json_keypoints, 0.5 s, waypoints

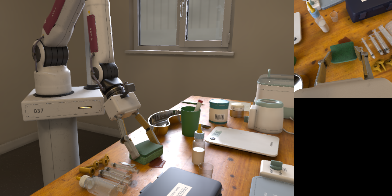R 467 284 28, 54 35 -77, 54 -84 0, 84. Camera 1091 101 333, -93 28 -23, 29 96 0
{"arm": {"points": [402.3, 242.1, 120.5, 438.8, 327.7, 28.6, 495.0, 239.8, 28.3]}}

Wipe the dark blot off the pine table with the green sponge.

{"arm": {"points": [463.6, 282.0, 119.2, 500.5, 366.9, 27.2, 555.9, 280.5, 26.9]}}
